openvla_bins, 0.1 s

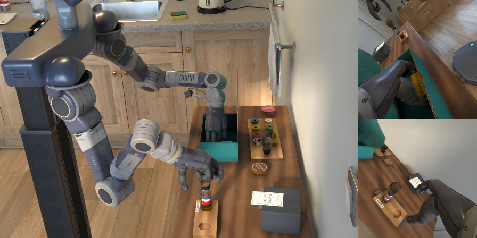R 62 175 1374, 21 84 51, 95 -30 10, 76, tips 15 1 124, 24 92 126, 6 93 125, -10 40 66, -22 39 59. L 124 94 1825, 7 87 48, 11 -49 87, 79, tips 15 -1 125, 23 -94 126, 6 -95 125, -10 -40 59, -22 -41 54. Base. Camera 1000, -7 -87 -49

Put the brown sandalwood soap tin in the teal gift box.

128 128 128 128 128 128 202 128 128 128 128 128 128 128 128 128 128 128 128 128 128 128 128 128 128 128 128 128 215 128 129 128 128 128 128 128 128 128 128 128 128 128 128 128 128 128 128
